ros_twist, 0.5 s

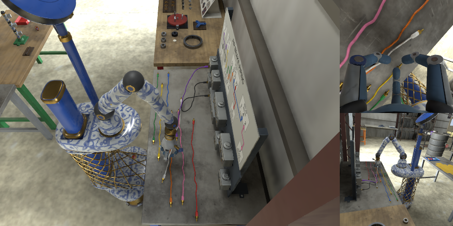R 406 -162 63, -10 -37 -92, -95 -25 21, 26, tips 0 -21 133, 18 11 133, -18 10 132. Base. Camera 475 -745 1305, -4 59 -81, 100 3 -3

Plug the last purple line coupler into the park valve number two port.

twist: {linear: {x: -0.034, y: -0.158, z: -0.025}, angular: {x: 0.01, y: -0.01, z: -0.11}}
gripper: {position: 0.027}
thumb: {thumb_x: 0.000, thumb_y: 0.000, thumb_z: 0.000}
index: {index_x: 0.000, index_y: 0.000, index_z: 0.000}
middle: {middle_x: 0.000, middle_y: 0.000, middle_z: 0.000}
cmd_vel: {linear: {x: 0.000, y: 0.000}, angular: {z: 0.000}}
